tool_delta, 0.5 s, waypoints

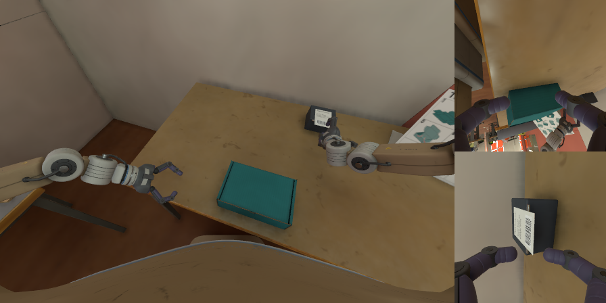R 430 532 492, 32 43 85, -15 90 -40, 30, tips 0 -23 130, 0 23 131. L -178 554 240, 71 69 12, 6 -23 97, 56, tips 0 40 141, 0 -32 132. Base. Head 0 55. Camera 632, 0 82 57, 100 0 0

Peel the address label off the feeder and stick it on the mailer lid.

R500500500500500500501t500499500i500500500 L500500500500500501492t500493491i500503499 B499500500
